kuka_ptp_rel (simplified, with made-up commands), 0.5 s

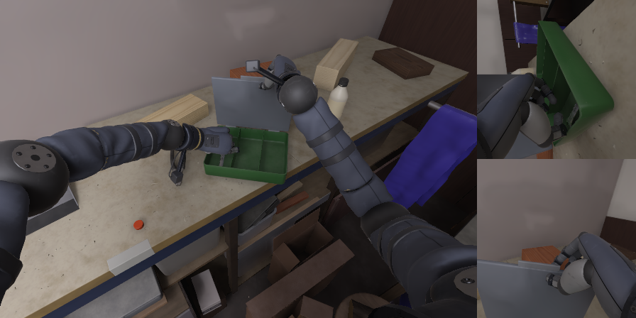R joints 35 30 -16 106 -2 -67 67, 686 -311 1082, 70 12 -71, 62 -61 50, 2, tips 16 32 124, 17 55 125, 6 44 68, -10 41 61, -21 40 55. L joints 90 -10 -136 44 -160 -25 -148, 665 -175 890, 63 -31 -71, 45 89 0, 8, tips 18 -30 107, 18 -64 108, 6 -43 71, -10 -41 61, -22 -40 56. Torso joints 699. Camera 126 -28 1417, 65 -24 -72, -34 -94 0

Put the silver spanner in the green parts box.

R: GRIP(0.0)
L: PTP_REL {A1 2.26, A2 0.37, A3 -0.12, A4 1.94, A5 0.25, A6 0.25, A7 1.11}
L: GRIP(8.1)
L: SET_middle({middle_x 0.0, middle_y -0.3, middle_z 2.1})
L: SET_ring({ring_x 0.1, ring_y 0.5, ring_z 2.7})
L: SET_little({little_x 0.2, little_y 0.7, little_z 1.7})
